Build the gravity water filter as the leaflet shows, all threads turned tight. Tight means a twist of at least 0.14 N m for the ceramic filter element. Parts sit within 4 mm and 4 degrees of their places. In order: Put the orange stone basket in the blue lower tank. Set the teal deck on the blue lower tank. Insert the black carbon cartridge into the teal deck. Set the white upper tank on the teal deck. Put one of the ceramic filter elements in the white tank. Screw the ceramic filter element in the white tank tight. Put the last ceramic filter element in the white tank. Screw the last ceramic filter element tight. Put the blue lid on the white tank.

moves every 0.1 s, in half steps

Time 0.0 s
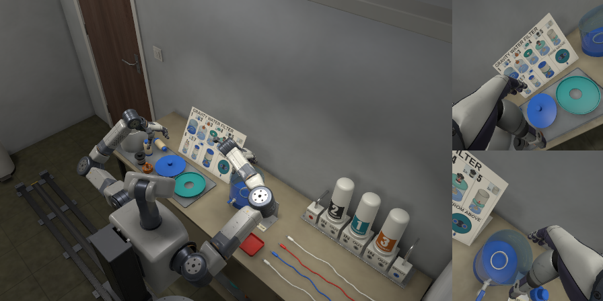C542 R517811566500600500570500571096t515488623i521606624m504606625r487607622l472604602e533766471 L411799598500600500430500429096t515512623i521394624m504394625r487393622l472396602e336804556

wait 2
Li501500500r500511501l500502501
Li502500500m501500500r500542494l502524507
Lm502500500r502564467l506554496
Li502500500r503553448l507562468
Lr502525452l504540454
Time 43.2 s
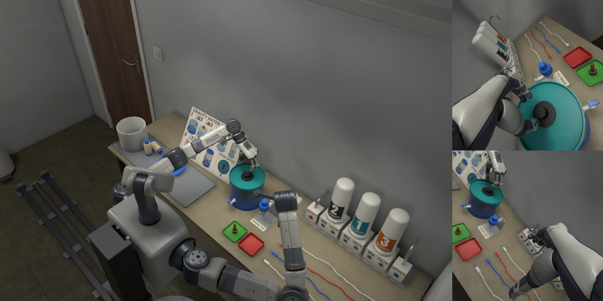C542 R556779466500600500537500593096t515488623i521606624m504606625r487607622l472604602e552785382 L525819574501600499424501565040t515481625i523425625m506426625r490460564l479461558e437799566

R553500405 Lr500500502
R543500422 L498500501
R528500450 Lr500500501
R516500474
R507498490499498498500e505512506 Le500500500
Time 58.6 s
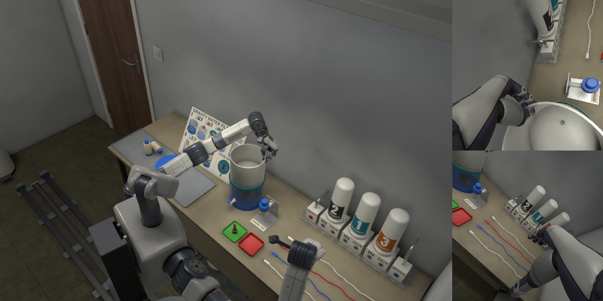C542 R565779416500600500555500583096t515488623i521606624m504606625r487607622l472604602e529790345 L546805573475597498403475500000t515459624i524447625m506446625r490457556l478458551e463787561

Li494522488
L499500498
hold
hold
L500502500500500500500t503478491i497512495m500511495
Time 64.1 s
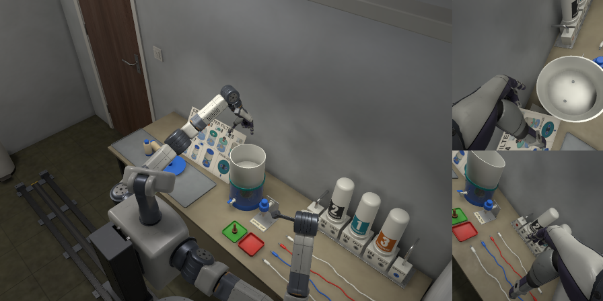C542 R567779446500600500537500593096t515488623i521606624m504606625r487607622l472604602e547790369 L517782596476597493405475480072t515512623i515394624m506456575r490459566l479461560e444768562

hold
hold
hold
hold
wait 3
L485506506500498500500t500494502i499506502
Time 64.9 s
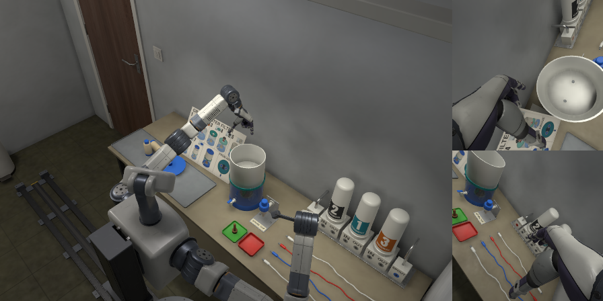C542 R567779446500600500537500593096t515488623i521606624m504606625r487607622l472604602e547790369 L517782596476597493405475480072t515512623i515394624m506456575r490459566l479461560e444768562

L466514515502496499500t500483502i499517502
L439528529500492497500t500484501
L419536539501490494500i500511500
L399546548501488494500t500493499i500508499
L391548551502486496500t500488500i500510500
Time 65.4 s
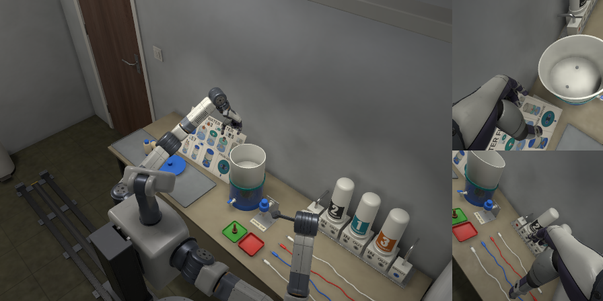C542 R567779446500600500537500593096t515488623i521606624m504606625r487607622l472604602e547790369 L501789603479598493406478473045t515495624i515413626m506456575r490459566l479461560e428782572

L387550552502486496500t500486500i500511500
L387550552502486496500t500488500i500511500
L385552553501486494500t500496499i501505499m500500499
L387552552501484494500t501483497i502519496m500500497r500500498l500500498e391538510
L385552553502484496500t500498500i500502500m501500500r500501500l501500500
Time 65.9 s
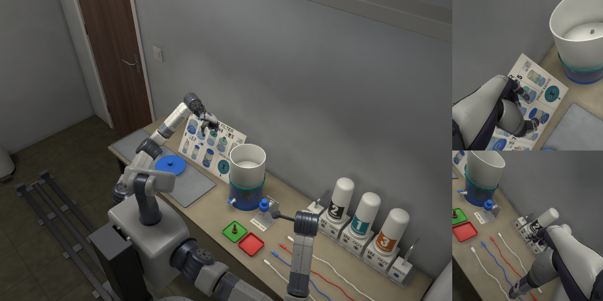C542 R567779446500600500537500593096t515488623i521606624m504606625r487607622l472604602e547790369 L473802617485599492409483461022t515479624i515428625m506456573r490459565l478461559e400796578

L385550553502486496500t501492499i501509499m501500500l500500499
L387550552504486495500t500506502i499493502m500500502l500500501
L387552552504486495500t500504501r500500501
L385552553504486495500
L385550553502486496500
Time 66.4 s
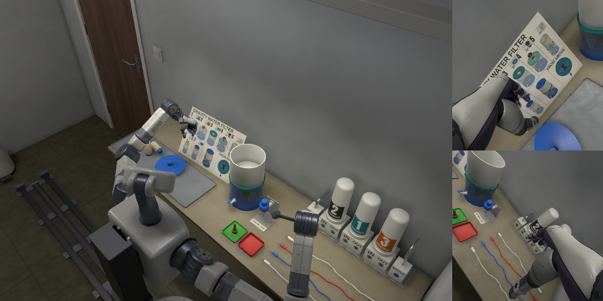C542 R567779446500600500537500593096t515488623i521606624m504606625r487607622l472604602e547790369 L444815630490599494414488450021t515478625i515428625m506457574r490460566l478461560e375802574

L385550553502484496500t500501500
L387552552504484495500
L387552552504486495500
L387552552505486496500
L387550552505484496500
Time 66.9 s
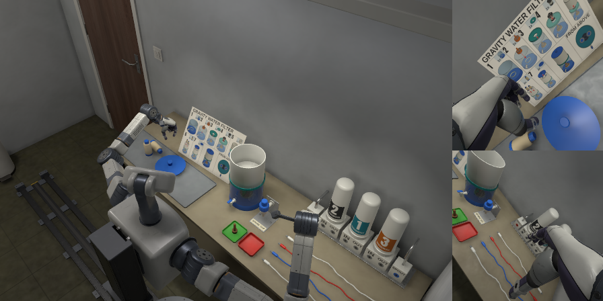C542 R567779446500600500537500593096t515488623i521606624m504606625r487607622l472604602e547790369 L416828644495600495421493439022t515479625i515428626m506456574r490460566l478461560e356802567

L385552553505484496500e456488477
L387550552505486496500e468488483
L387550552505486496500
L396546548505486496500
L409544541503488498500
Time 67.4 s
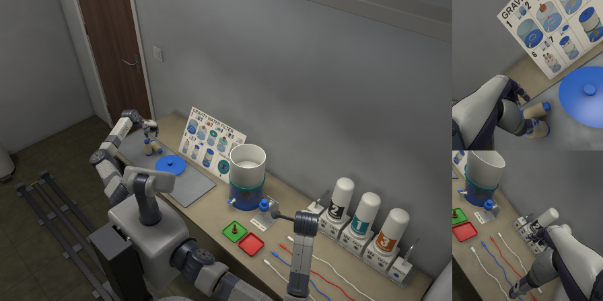C542 R567779446500600500537500593096t515488623i521606624m504606625r487607622l472604602e547790369 L387840657499600499430498429022t515479625i515428626m506456574r490460566l478461560e350801564

L432534532503490498500
L455522523
L478510511
hold
L500500500
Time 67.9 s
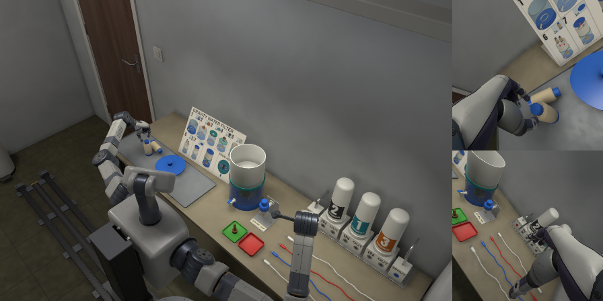C542 R567779446500600500537500593096t515488623i521606624m504606625r487607622l472604602e547790369 L377845662500600500433500426022t515479625i515428626m506456574r490460566l478461560e353802565

hold
L500500500500498500500
hold
hold
hold
L501512502
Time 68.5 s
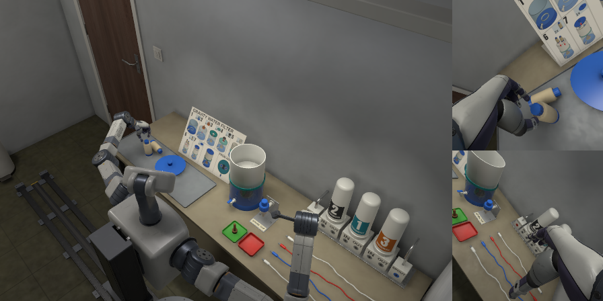C542 R567779446500600500537500593096t515488623i521606624m504606625r487607622l472604602e547790369 L377845662500600500434500425022t515479625i515428626m506456574r490460566l478461560e352802565

L503526500
L503534500
L503530500
L501518502
hold
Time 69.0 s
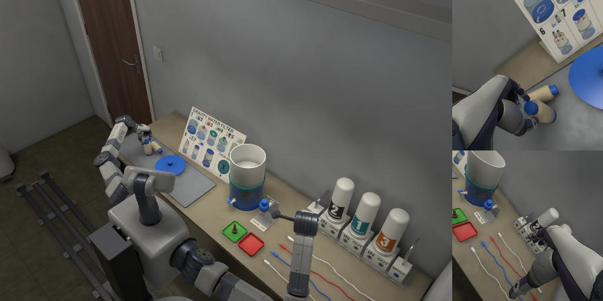C542 R567779446500600500537500593096t515488623i521606624m504606625r487607622l472604602e547790369 L377852662500600500434500425022t515479625i515428626m506456574r490460566l478461560e353805565

L500500500
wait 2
Lt500494500i500506500
hold
Li500506500
Lt500495500i500506500
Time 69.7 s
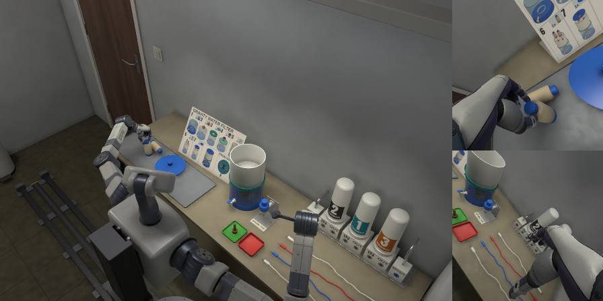C542 R567779446500600500537500593096t515488623i521606624m504606625r487607622l472604602e547790369 L377852662500600500434500425014t515473625i515433626m506457574r490460566l478461560e353805565

Lt500495500i500501500
Lt500497499i500504499
Lt500493498i501508498m500500498r500499498l501500498
Lt501490497i502513496m500500497r500500497
L500490500t501489497l501500497
L502472499t501488497i502513497m500500497r500500497
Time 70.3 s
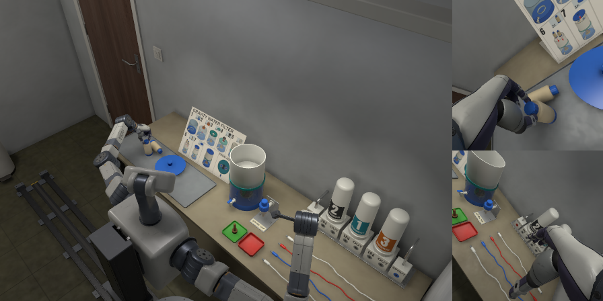C542 R567779446500600500537500593096t515488623i521606624m504606625r487607622l472604602e547790369 L377851662500600500434500425012t515473624i516435625m506456572r490460563l479461557e353805565

L509448496i501512497m500500497r500500497l501500497
L522424486500496500500m500500497r500500497
L538414475500492500500m500500497r500500497l500500498
L559418462500488500500m500500497r500500497l500500498
L575432453500486500500
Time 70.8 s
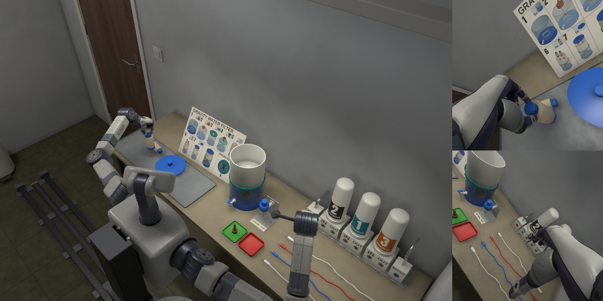C542 R567779446500600500537500593096t515488623i521606624m504606625r487607622l472604602e547790369 L387833656500600500438500421012t515473624i515435625m507456567r491460559l479461554e347798562

L584442449500484500500m500500497r500499498l500499498
L586448448499484498500
L586448448499484498500m500500497r499499498
L586446448499484498500
L586448448499482498500m500499498r499499499l500499499
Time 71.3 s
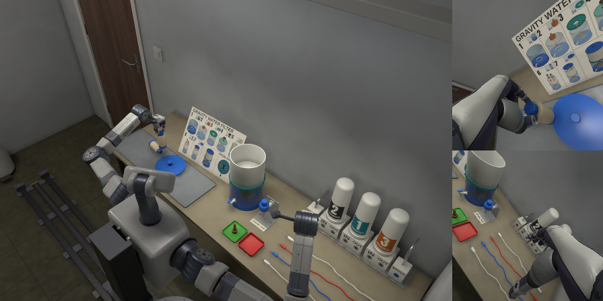C542 R567779446500600500537500593096t515488623i521606624m504606625r487607622l472604602e547790369 L408819643500600500450500413012t515473624i515435625m507456563r490459557l479460552e344794561

L587448447499482498500
L586448448500484500500
L586448448500484500500r500498499l500499499
L586448448500484500500
L586448448500484500500e577508535
